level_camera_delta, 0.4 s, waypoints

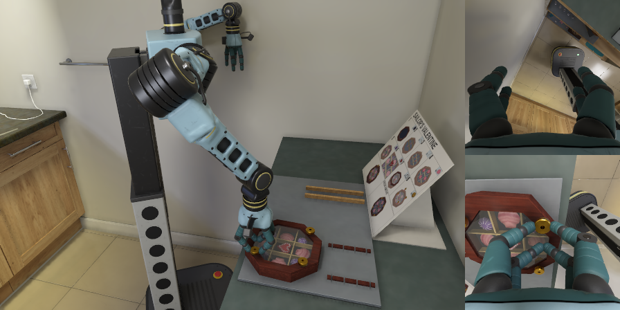R 38 598 675, 2 100 8, -96 0 28, 18, tips 19 -17 131, 19 18 131, -19 7 127, -19 -4 127. L -5 286 1474, 0 100 0, 25 0 -97, 106, tips 19 61 131, 19 -61 131, -19 -61 131, -19 61 131. Base. Camera 662, -2 44 90, 100 4 0

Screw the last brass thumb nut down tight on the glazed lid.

R513499487499619500485t500514495i500477489m500489494r500511494 L500500500500500500501t500500500i500500500m500500500r500500500 B500500500
